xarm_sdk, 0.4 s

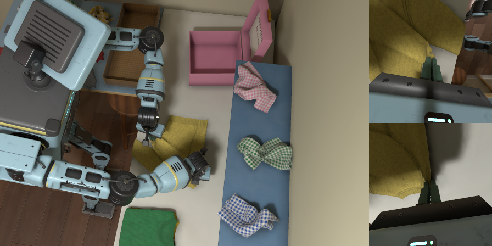R 590 -98 802, 0 1 -100, 100 0 0, 4. L 380 58 836, 2 0 -100, -97 25 -2, 3. Base. Camera 623 -610 2399, -7 43 -90, 99 13 -1
right.set_servo_cartesian([590.1, -98.2, 801.7, -179.8, -0.3, 89.9])
right.set_gripper_position(31)
left.set_servo_cartesian([379.8, 57.6, 835.7, -179.1, 0.2, -104.3])
left.set_gripper_position(23)
base.move(0.0, 0.0, 0.0)

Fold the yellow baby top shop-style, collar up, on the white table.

right.set_servo_cartesian([589.8, -98.1, 800.5, -179.8, -0.3, 89.9])
right.set_gripper_position(8)
left.set_servo_cartesian([402.6, 67.2, 863.0, -179.1, 0.2, -89.5])
left.set_gripper_position(20)
base.move(0.1, -0.2, 0.0)
